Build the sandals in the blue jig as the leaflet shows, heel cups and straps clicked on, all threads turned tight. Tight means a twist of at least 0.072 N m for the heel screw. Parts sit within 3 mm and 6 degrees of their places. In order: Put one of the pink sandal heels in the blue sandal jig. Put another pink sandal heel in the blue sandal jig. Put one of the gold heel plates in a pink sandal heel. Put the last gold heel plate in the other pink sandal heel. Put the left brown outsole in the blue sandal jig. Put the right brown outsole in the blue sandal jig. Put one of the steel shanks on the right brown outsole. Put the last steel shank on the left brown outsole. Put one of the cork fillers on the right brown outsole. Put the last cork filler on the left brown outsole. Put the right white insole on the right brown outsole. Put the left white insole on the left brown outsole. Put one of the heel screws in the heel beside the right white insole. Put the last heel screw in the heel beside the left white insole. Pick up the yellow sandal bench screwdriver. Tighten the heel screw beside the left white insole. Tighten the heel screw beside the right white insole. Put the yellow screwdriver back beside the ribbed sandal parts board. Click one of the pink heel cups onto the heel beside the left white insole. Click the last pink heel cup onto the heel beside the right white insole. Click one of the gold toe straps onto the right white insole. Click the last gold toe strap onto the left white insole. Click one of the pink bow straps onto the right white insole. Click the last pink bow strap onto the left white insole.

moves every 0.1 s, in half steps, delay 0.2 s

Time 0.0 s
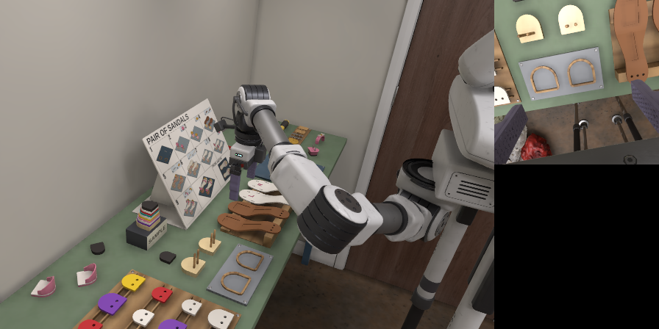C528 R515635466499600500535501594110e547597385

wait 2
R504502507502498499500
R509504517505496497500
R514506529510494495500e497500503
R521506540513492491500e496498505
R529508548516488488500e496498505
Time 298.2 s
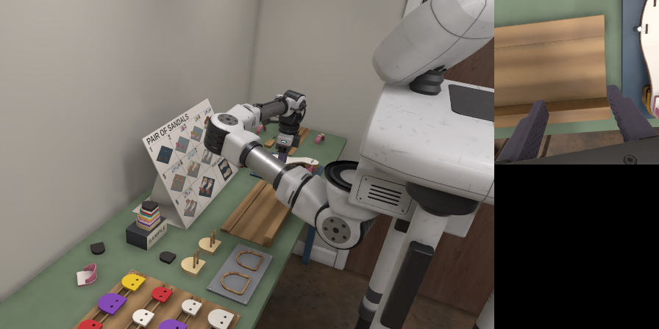C528 R548663553498600500526500596062e500607482

R420484426500488500500e453488405
R420482426500488500500e460492404
R420480426498488499500e467492402
R422482427498488499500e473492402
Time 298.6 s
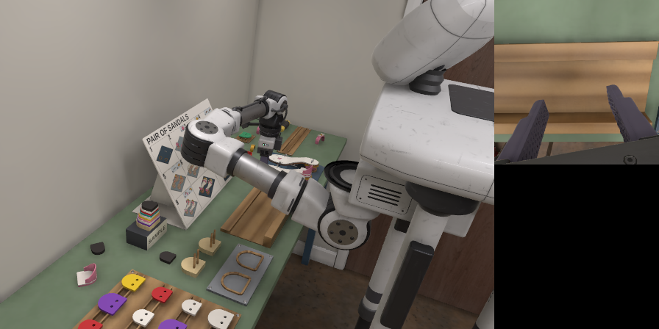C528 R531660537498600500518500598062e488605462

R422482427500488500500e479494402
R422480427500488500500e485496404
R420480426498488499500e491498405
R420480426498488499500e495502405
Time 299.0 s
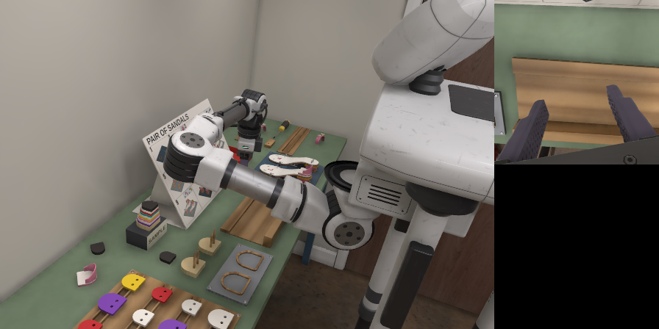C528 R514656521498600500509500600062e482603441

R422482427500488500500e501502406
R422482427500488500500e506500410
R420482426500488500500e511500416
R420482426500488500500e513504420
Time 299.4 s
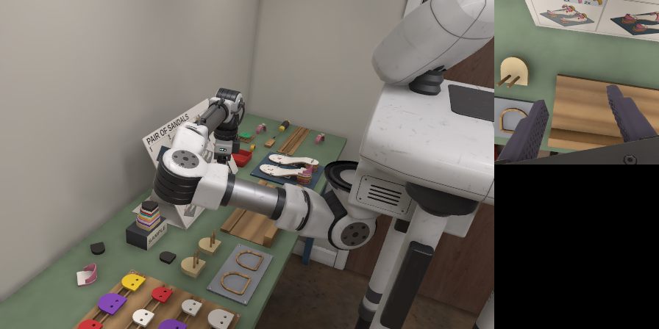C528 R498652505499600500500500600062e481604420

R420484426500488500500e516504425
R420486426500488500500e518504432
R420490426500488500500e519508437
R420496426500488500500e519510443
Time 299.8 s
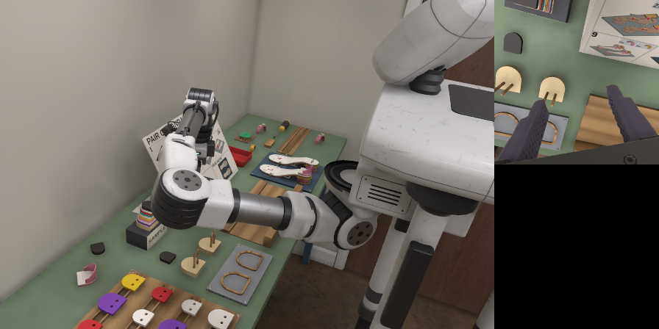C528 R481648489499600500491500600062e483604402

R419504428500486500500e519508449
R419510428500486500500
R419518428500488500500
R419524428499488502500
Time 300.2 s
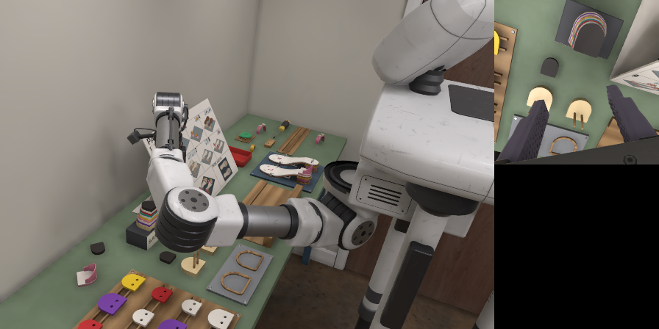C528 R463647473499600501481499598062e488606390

R421532430498488501500e513514470
R422538433498488499500
R423542435500488500500
R425546436499488502500
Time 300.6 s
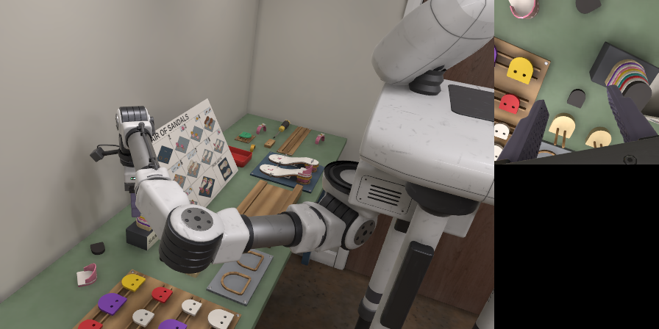C528 R446653458499600500473500596062e491610382

R427550436499488502500e503524490
R430558440500490500500e502524494
R440564449500490500500e498530499
R455572462e501534498
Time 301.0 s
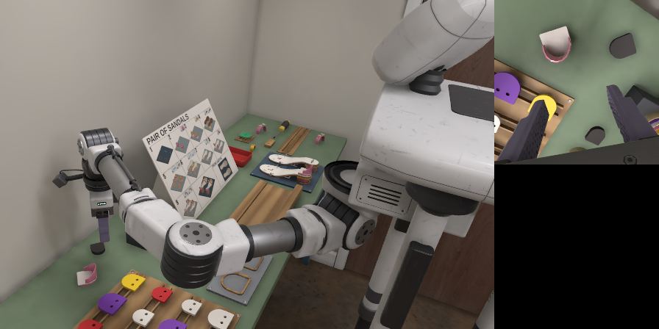C528 R430663444500600500465500594062e491616379

R473564477499496502500
R488544490
R496522499
R498510499
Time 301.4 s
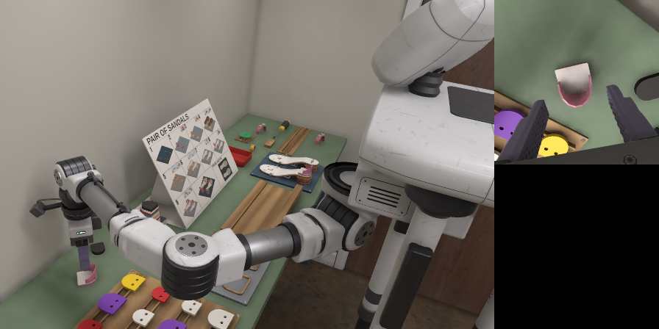C528 R422677437500600500460500592062e491622379

R500504500
R500502500
hold
hold
